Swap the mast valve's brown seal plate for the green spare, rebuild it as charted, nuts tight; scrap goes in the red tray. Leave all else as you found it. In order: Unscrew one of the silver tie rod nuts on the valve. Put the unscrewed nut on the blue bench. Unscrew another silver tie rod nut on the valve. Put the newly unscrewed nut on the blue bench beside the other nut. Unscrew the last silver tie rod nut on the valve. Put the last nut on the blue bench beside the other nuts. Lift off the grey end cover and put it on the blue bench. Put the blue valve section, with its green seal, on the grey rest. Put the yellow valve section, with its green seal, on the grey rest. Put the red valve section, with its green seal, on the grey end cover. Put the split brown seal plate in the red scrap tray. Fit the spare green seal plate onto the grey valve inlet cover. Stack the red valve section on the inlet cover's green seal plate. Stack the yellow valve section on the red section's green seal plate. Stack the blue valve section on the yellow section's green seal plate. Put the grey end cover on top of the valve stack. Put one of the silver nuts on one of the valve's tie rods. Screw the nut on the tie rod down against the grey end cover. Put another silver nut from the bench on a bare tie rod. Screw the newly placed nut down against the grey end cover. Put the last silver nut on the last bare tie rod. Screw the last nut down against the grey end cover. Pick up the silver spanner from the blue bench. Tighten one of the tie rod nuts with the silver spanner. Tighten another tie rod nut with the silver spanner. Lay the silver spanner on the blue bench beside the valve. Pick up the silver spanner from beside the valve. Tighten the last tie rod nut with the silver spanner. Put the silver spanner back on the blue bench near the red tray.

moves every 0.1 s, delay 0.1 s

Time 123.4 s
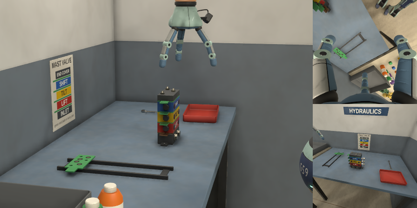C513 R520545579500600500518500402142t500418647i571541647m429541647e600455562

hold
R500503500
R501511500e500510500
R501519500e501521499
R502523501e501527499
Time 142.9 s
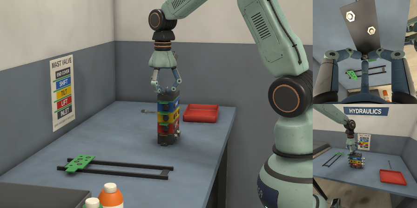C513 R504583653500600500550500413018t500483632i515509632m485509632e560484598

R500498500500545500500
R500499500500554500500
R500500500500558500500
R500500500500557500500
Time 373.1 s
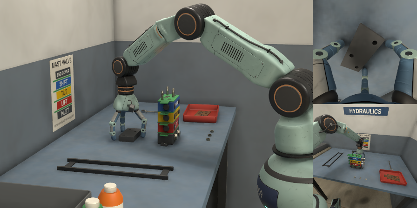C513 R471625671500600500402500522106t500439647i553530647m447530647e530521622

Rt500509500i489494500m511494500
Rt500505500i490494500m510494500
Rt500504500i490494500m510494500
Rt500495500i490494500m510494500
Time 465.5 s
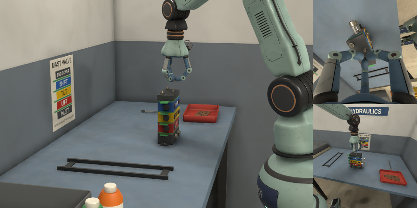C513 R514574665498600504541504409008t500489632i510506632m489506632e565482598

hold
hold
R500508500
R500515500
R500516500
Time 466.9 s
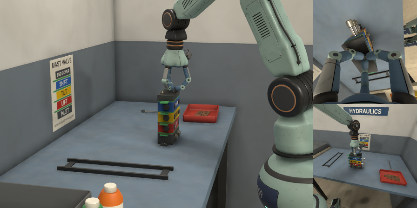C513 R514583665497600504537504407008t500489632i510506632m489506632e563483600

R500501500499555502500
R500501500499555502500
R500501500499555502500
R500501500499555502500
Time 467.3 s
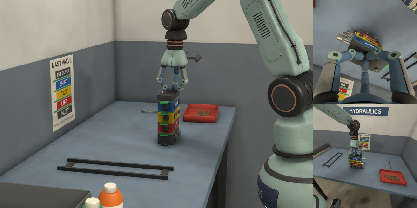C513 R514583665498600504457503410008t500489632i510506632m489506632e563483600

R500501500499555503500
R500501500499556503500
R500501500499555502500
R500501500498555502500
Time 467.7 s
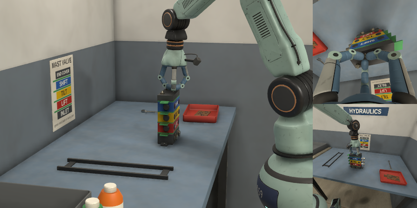C513 R514583665498600504404499472008t500489632i510506632m489506632e563483600

R500500500498554502500
R500500500499555502500
R500500500499555502500
R500500500499554503500
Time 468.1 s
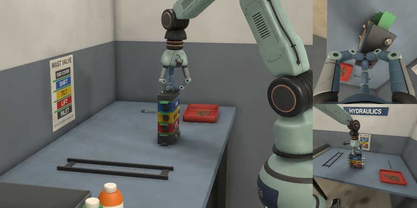C513 R514583665498600503415497553007t500489632i510506632m489506632e563484600

R500500500499555502500
R500500500499554502500
R500500500499555502500
R500500500499555502500
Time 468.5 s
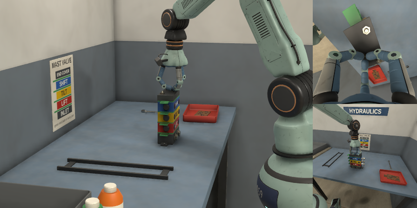C513 R514583665498600503482496598007t500489632i510506632m489506632e563484600

R500500500499555502500
R501500500500554502500i482490483m516488484
R501500500500554502500
R501500500499554503500
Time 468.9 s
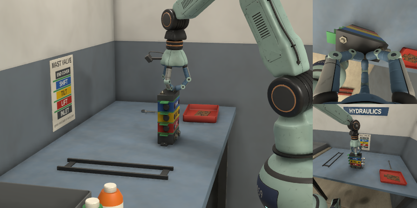C513 R514583665498600504561498579007t500489632i510506632m489506632e563484600

R501500500499555503500
R500500500499555502500
R500500500499554502500
R500500500499555502500
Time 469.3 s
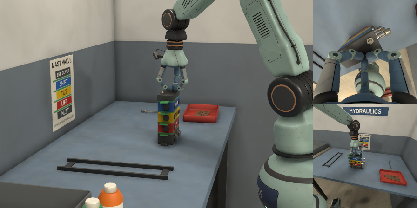C513 R514583665498600503600502508007t500488632i510506632m489506632e563484600

R500499500499556502500
R500499500499551502500t500510493i486492488m513491489
R500499500500532501500t500503498i495497497m505497497
Rt500499500i501500500m499500500
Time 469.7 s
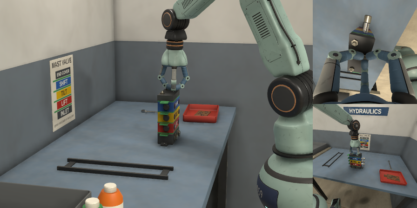C513 R514583665498600503577504437007t500488633i510506632m489506632e563483600

R500499500500502500500t500496500i503502500m497502500
Rt500495500i505503500m495503500
Rm497502500
Rt500498500m498501500
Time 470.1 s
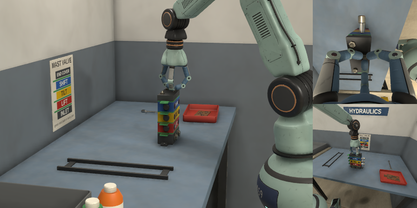C513 R514583665498600504574504433015t500484633i513507632m486507632e563483600

Rt500499500m499501500
hold
hold
R500499500500496500500
R500499500500476499500
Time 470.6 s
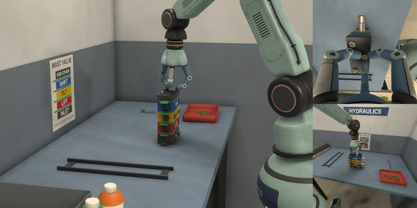C513 R514583665498600504576504435019t500483632i515508633m485509632e563483600

R500498500501454499500
R500499500501444498500
R500500500501442498500
R500500500501443498500
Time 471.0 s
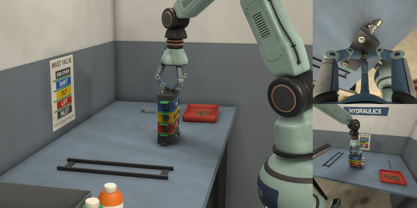C513 R514582665498600503600502507019t500483632i515508633m485509632e563483600

R500500500501443498500
R500500500501443498500
R500500500501443498500
R500500500501443498500
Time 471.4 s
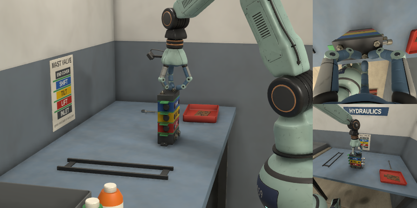C513 R514582665498600503560499580019t500483632i515508633m485509632e563483600

R500500500501442498500
R500500500501444498500
R500500500501443498500
R500500500501443498500
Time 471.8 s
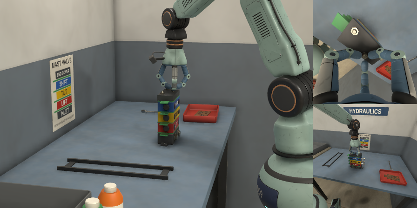C513 R514582665498600503476496597019t500483632i515508633m485509632e563483600

R500500500502443498500
R500500500502443498500
R500500500501443498500
R500500500501443497500
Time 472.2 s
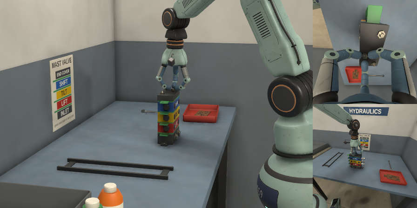C513 R514582665497600504410496544019t500483632i515508633m485509632e564483600

R500500500501443497500
R500500500501444498500
R500500500501444498500
R500501500501443498500
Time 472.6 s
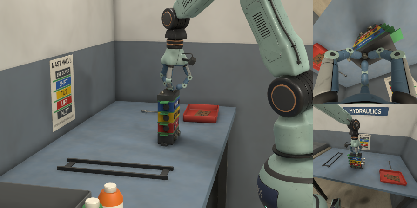C513 R514582665498600503408499460019t500483632i515508633m485509632e563483600

R500502500501442498500t500505500i496498500m504498500
R500502500502442498500
R500501500502448498500t500505500i496498500m504498500
R500500500501467499500t500504500i495498500m504498500
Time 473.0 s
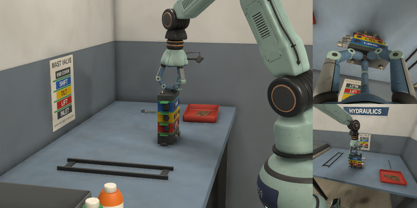C513 R514583665498600504469503405010t500488633i512507633m488507632e563483600

R500500500500488499500t500499500i496498500m504498500
Rt500502498i497498497m503498498
Rt500503497i496497496m505498496
R500501500500504500500t500503498
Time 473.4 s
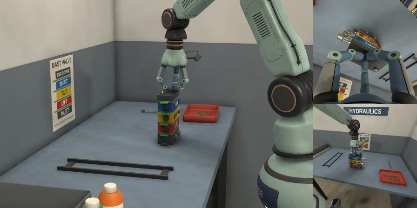C513 R514583665498600504480503402008t500488632i510506632m489506632e563483600

R500501500499524501500m504498497
R500501500499546502500t500503498i495497497
R500501500499556502500t500504498m505497497
R500501500499558502500i494497496m506497496
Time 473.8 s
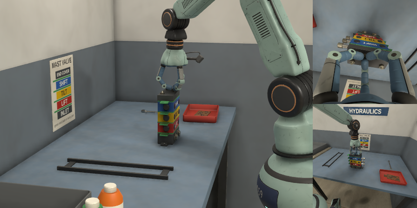C513 R514583665498600504429501430008t500488632i510506632m489506632e563483600

R500501500499557502500t500505497i493496495m506496495
R500501500499557503500
R500501500499556503500t500506496i492495494m508495494
R500501500499557502500
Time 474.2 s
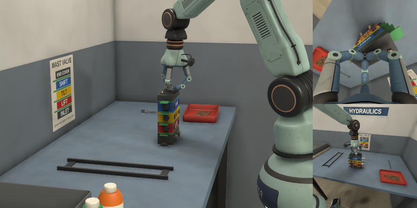C513 R514583665497600504400497508008t500489632i510506632m489506632e563483600

R500501500498558502500t500507496i491494493m509494493
R500501500498556502500
R500501500499557502500t500508495i489494492m511494492
R500501500499556502500
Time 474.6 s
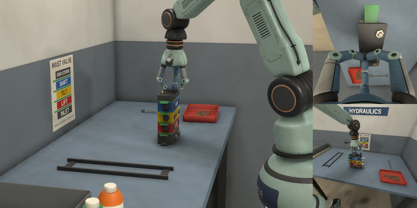C513 R514583665498600503443496582008t500489632i510506632m490506632e563483600

R500501500499557503500t500509494i488493490m512493490
R500501500499558503500
R500501500499557502500i486492489m513492490
R500501500499558502500t500510493i486492488m514491489
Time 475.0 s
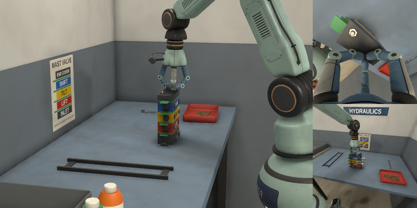C513 R514583665498600503526497597008t500489632i510506632m490506632e563483600

R501501500499557502500
R501501500499557502500t500511492i484491487m515491488
R501501500499557502500
R501501500499557503500t500512491i483490485m516490486
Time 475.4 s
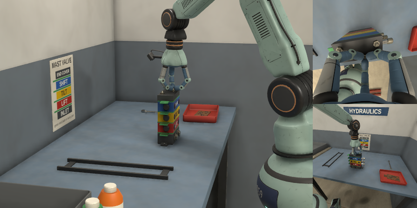C513 R514583665498600503590500543007t500489632i510506633m490506632e563484600

R501501500499558503500
R500501500499557502500t500513490i482490484m517490485
R500501500499558502500
R500501500499553502500t500510492i486492488m513492489
